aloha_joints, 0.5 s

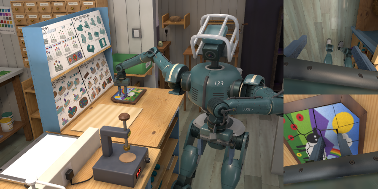R joints 66 131 -112 61 125 -65 -99, -95 -752 38, 0 0 -100, 31 -95 0, 33. L joints 108 36 -95 77 103 -98 41, 537 215 211, 0 0 -100, 0 -100 0, 110. Torso joints 378. Base. Camera 1457 554 886, -74 -54 -39, -57 82 -5
[1.882, 0.627, -1.666, 1.338, 1.796, -1.714, 0.717, 1.00, 1.156, 2.281, -1.949, 1.073, 2.189, -1.134, -1.722, 0.30, 0.378, 0.000, 0.000, 0.000]

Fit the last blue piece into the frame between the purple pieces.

[1.884, 0.627, -1.665, 1.335, 1.797, -1.717, 0.715, 1.00, 1.122, 2.285, -1.936, 1.079, 2.215, -1.136, -1.733, 0.43, 0.376, 0.000, 0.000, 0.000]
